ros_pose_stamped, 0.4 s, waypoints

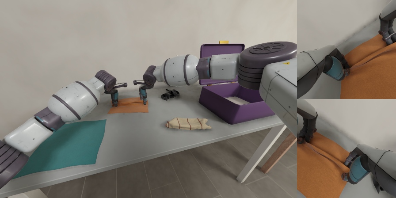R 971 -188 821, -2 1 -100, 100 0 -2, 31, tips 21 33 153, 30 84 154, 6 85 154. L 984 17 819, 4 -1 -100, -100 0 -4, 0, tips 22 -52 151, 29 -71 154, 7 -68 152. Base. Head -16 28. Camera 277 -25 1210, 85 -24 -46, -28 -96 0
right_pose: {position: {x: 0.9708, y: -0.1883, z: 0.8208}, orientation: {x: -0.706, y: -0.708, z: 0.006, w: 0.010}}
right_gripper: {position: 0.0311}
right_thumb: {thumb_x: 0.0210, thumb_y: 0.0331, thumb_z: 0.1531}
right_index: {index_x: 0.0297, index_y: 0.0845, index_z: 0.1541}
right_middle: {middle_x: 0.0060, middle_y: 0.0846, middle_z: 0.1541}
left_pose: {position: {x: 0.9838, y: 0.0169, z: 0.8192}, orientation: {x: -0.706, y: 0.708, z: -0.016, w: 0.011}}
left_gripper: {position: 0.0000}
left_thumb: {thumb_x: 0.0222, thumb_y: -0.0520, thumb_z: 0.1513}
left_index: {index_x: 0.0292, index_y: -0.0715, index_z: 0.1537}
left_middle: {middle_x: 0.0065, middle_y: -0.0677, middle_z: 0.1521}
base: {forward: 0.0000, left: 0.0000, turn_left: 0.000}
head: {pan: -0.281, tilt: 0.485}

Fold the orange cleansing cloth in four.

right_pose: {position: {x: 0.9708, y: -0.1887, z: 0.8127}, orientation: {x: -0.706, y: -0.708, z: 0.011, w: 0.014}}
right_gripper: {position: 0.0488}
right_thumb: {thumb_x: 0.0211, thumb_y: 0.0268, thumb_z: 0.1531}
right_index: {index_x: 0.0306, index_y: 0.0965, index_z: 0.1555}
right_middle: {middle_x: 0.0050, middle_y: 0.0948, middle_z: 0.1552}
left_pose: {position: {x: 0.9850, y: 0.0178, z: 0.8149}, orientation: {x: -0.707, y: 0.707, z: -0.012, w: 0.010}}
left_thumb: {thumb_x: 0.0242, thumb_y: -0.0710, thumb_z: 0.1432}
left_index: {index_x: 0.0289, index_y: -0.0571, index_z: 0.1485}
left_middle: {middle_x: 0.0059, middle_y: -0.0653, middle_z: 0.1508}
base: {forward: -0.0005, left: -0.0008, turn_left: -0.001}
